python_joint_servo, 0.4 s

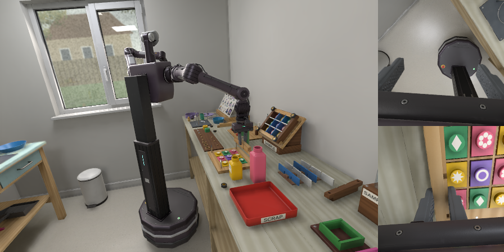R joints 87 129 -116 82 -62 5 0, 46 -681 103, 0 0 -100, -71 71 0, 19. L joints -27 138 40 110 -75 40 144, 443 255 406, 0 0 -100, 0 -100 0, 110. Torso joints 866. Base. Camera -939 -1085 552, 74 60 -30, 60 -79 -10
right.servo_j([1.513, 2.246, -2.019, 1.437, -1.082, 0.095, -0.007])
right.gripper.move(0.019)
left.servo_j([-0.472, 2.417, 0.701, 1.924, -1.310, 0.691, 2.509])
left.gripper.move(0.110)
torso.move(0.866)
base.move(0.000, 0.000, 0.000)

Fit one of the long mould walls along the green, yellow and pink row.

right.servo_j([1.528, 2.232, -2.058, 1.418, -1.057, 0.097, -0.008])
right.gripper.move(0.010)
